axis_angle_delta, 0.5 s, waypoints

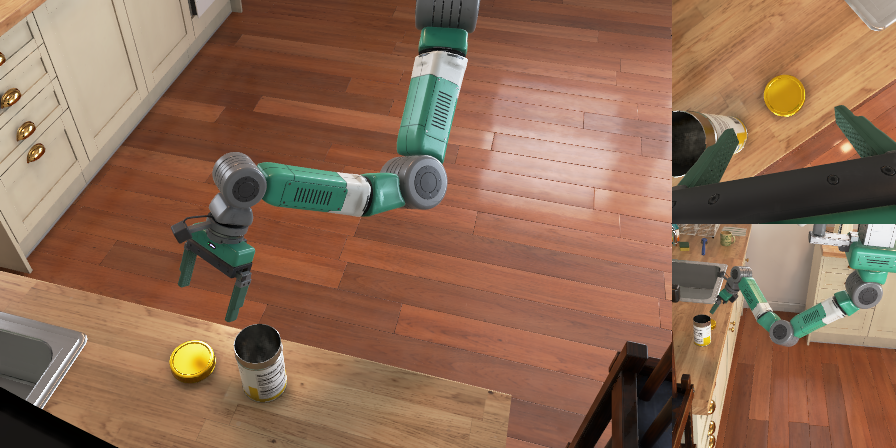R 581 -289 134, 46 -19 -87, -39 -92 0, 110. Base. Camera 1173 138 1017, -67 -21 -72, -29 96 -2

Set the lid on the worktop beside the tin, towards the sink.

done
